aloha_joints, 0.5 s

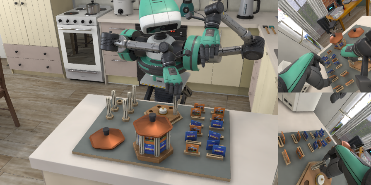R joints 122 -4 -90 83 -100 67 -126, 462 231 128, 2 1 -100, 79 62 3, 4, tips 16 33 124, 16 60 125, 7 45 62, -10 44 56, -22 42 50. L joints -11 102 72 115 97 -102 41, 400 330 290, -1 2 -100, -99 -12 1, 29, tips 15 -16 124, 15 -77 126, 6 -43 74, -10 -40 66, -22 -39 60. Torso joints 185. Base. Camera 1479 558 718, -79 -40 -47, -43 90 -3
[-0.188, 1.780, 1.262, 2.009, 1.700, -1.781, 0.720, 0.30, 0.015, -0.016, 0.124, 0.015, -0.077, 0.126, 0.006, -0.043, 0.074, -0.010, -0.040, 0.066, -0.022, -0.039, 0.060, 2.136, -0.062, -1.568, 1.443, -1.740, 1.171, -2.194, 0.04, 0.016, 0.033, 0.124, 0.016, 0.060, 0.125, 0.007, 0.045, 0.062, -0.010, 0.044, 0.056, -0.022, 0.042, 0.050, 0.185, 0.000, 0.000, 0.000]

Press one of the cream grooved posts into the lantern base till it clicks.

[-0.191, 1.781, 1.261, 2.005, 1.698, -1.778, 0.717, 0.31, 0.015, -0.016, 0.124, 0.015, -0.077, 0.126, 0.006, -0.044, 0.073, -0.010, -0.041, 0.066, -0.021, -0.039, 0.060, 2.121, -0.065, -1.584, 1.449, -1.757, 1.155, -2.184, 0.00, 0.019, 0.055, 0.116, 0.020, 0.039, 0.117, 0.007, 0.045, 0.062, -0.010, 0.044, 0.055, -0.022, 0.042, 0.050, 0.185, 0.000, 0.000, 0.000]
